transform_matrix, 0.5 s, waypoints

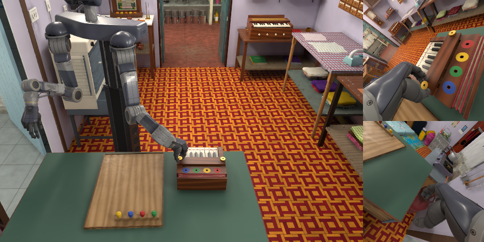R 440 -118 998, 0 0 -100, 86 50 0, 64, tips 15 7 125, 24 86 125, 6 86 125, -10 40 66, -22 39 59. L 269 604 940, -1 0 -100, 99 -17 -1, 20, tips 16 -29 124, 24 -63 125, 6 -64 125, -10 -40 66, -21 -39 59. Base. Camera 1244 1050 1890, -75 -34 -56, -41 91 0
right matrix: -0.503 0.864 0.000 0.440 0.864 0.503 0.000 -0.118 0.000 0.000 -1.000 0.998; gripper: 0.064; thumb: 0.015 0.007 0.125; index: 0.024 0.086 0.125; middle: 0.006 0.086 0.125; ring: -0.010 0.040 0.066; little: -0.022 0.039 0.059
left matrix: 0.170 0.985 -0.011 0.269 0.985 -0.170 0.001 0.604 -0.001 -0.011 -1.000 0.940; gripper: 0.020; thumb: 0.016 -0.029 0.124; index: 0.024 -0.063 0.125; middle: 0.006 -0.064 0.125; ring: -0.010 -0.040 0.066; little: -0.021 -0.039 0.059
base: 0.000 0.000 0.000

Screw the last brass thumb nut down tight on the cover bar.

right matrix: -0.503 0.864 -0.001 0.440 0.864 0.503 0.001 -0.118 0.001 0.000 -1.000 0.998; thumb: 0.015 0.008 0.125; ring: -0.010 0.040 0.065; little: -0.021 0.039 0.059
left matrix: 0.870 0.493 -0.002 0.269 0.493 -0.870 -0.001 0.603 -0.002 0.000 -1.000 0.939; gripper: 0.004; thumb: 0.016 -0.042 0.121; index: 0.023 -0.056 0.123; middle: 0.006 -0.059 0.123; ring: -0.010 -0.040 0.060; little: -0.020 -0.040 0.054
